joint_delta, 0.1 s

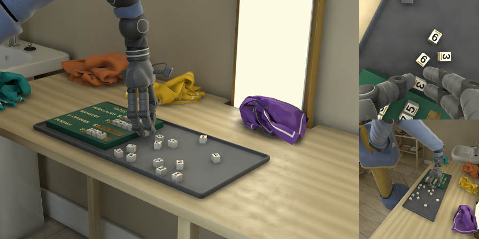R joints -41 136 23 120 -60 13 -32, 618 -458 45, -6 -16 -99, -100 -1 6, 12, tips 0 -18 177, 15 16 177, -15 19 178. Torso joints 578. Base. Camera -769 -947 629, 90 26 -36, 29 -96 2

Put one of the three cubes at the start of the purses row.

R509502509498487526563488t500502500i500500500m500496499
